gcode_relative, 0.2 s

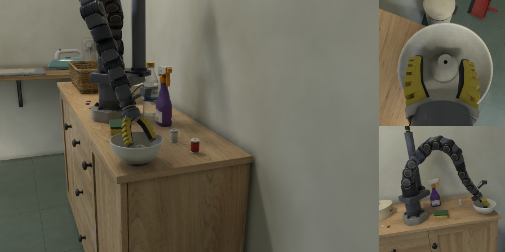R 359 312 70, 30 52 -80, 86 -50 0, 54. Camera 1244 775 412, -90 -32 -29, -35 94 3

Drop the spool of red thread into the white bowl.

G91 G1 X-26.6 Y10.7 Z25.4 A1.2 B-0.8 C1.7 S52.5
